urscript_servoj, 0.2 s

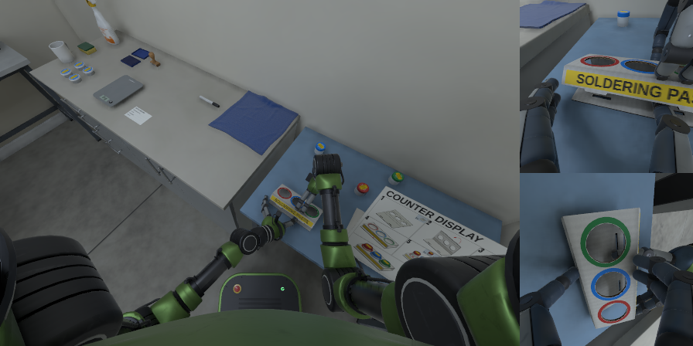R joints -2 1 107 -7 -99 -141, 422 -177 44, -39 31 -87, -68 55 50, 72, tips 0 -45 140, 12 43 142, -12 44 141. L joints -43 -19 102 48 -29 48, 416 -85 23, 83 -33 -46, -43 -90 -13, 126, tips 0 75 145, 12 -74 147, -12 -74 147. Torso joints 690. Base. Camera 99 1 830, 51 0 -86, 0 -100 0
servoj([-0.0347, 0.0106, 1.8621, -0.1205, -1.7355, -2.4569]) # right
rq_move(109) # right
set_thumb([0.000, -0.045, 0.140]) # right
set_index([0.012, 0.043, 0.142]) # right
set_middle([-0.012, 0.044, 0.141]) # right
servoj([-0.7562, -0.3341, 1.7780, 0.8350, -0.4987, 0.8384]) # left
rq_move(0) # left
set_thumb([0.000, 0.075, 0.145]) # left
set_index([0.012, -0.074, 0.147]) # left
set_middle([-0.012, -0.074, 0.147]) # left
set_torso([0.690])
set_base([0.000, 0.000, 0.0000])

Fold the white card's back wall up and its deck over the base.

servoj([-0.0422, 0.0006, 1.8685, -0.1145, -1.7431, -2.4480]) # right
rq_move(140) # right
set_thumb([0.000, -0.025, 0.137]) # right
set_index([0.012, 0.035, 0.141]) # right
set_middle([-0.012, 0.034, 0.140]) # right
servoj([-0.7723, -0.3247, 1.7588, 0.7341, -0.4912, 0.9086]) # left
set_base([0.000, 0.000, -0.0001])
